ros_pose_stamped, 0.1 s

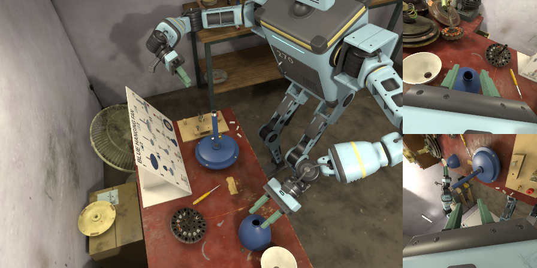R 556 -139 1039, -12 84 -53, -18 -55 -82, 36. L 648 410 884, 87 -4 -50, -5 -100 0, 48. Camera 958 695 1733, -31 -60 -74, -83 54 -9
right_pose: {position: {x: 0.5557, y: -0.1392, z: 1.0388}, orientation: {x: -0.874, y: 0.050, z: 0.096, w: 0.473}}
right_gripper: {position: 0.0355}
left_pose: {position: {x: 0.6478, y: 0.4097, z: 0.8835}, orientation: {x: 0.865, y: -0.022, z: 0.500, w: 0.012}}
left_gripper: {position: 0.0484}

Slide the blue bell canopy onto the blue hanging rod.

left_pose: {position: {x: 0.6551, y: 0.4085, z: 0.8684}, orientation: {x: 0.867, y: -0.027, z: 0.497, w: 0.013}}
